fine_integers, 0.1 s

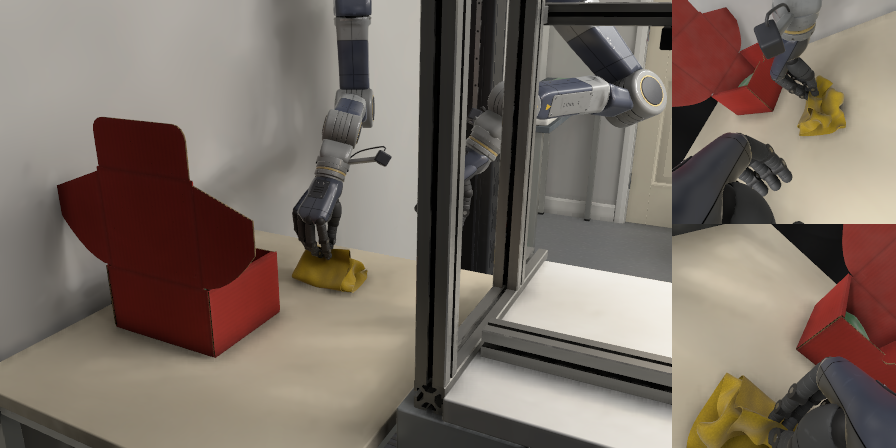R 432 -79 60, -9 -1 -100, 100 0 -9, 0, tips 14 37 125, 22 52 126, 4 51 126, -12 47 122, -28 49 110. L 365 133 133, 0 0 -100, -67 74 0, 39, tips 15 -20 124, 21 -74 125, 4 -74 125, -13 -75 122, -28 -76 109. Base. Camera 1452 559 549, -81 -49 -34, -51 86 -3
43205,-7888,6042,-21721,-21833,1063,0,1388,3704,12454,2153,5155,12580,429,5098,12611,-1249,4727,12208,-2804,4904,10951,36488,13322,13303,11286,-29311,-40,3926,1477,-1981,12413,2122,-7411,12546,395,-7402,12547,-1265,-7519,12186,-2803,-7645,10922,0,0,0

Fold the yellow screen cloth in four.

42552,-7952,5398,-21581,-21693,1360,0,1567,4837,12108,2063,4468,12323,397,4830,12390,-1247,4806,12205,-2796,4900,10951,36502,13324,13298,11285,-29310,-39,3899,1499,-2020,12416,2116,-7335,12542,397,-7408,12543,-1263,-7528,12184,-2798,-7662,10921,-18,4,0
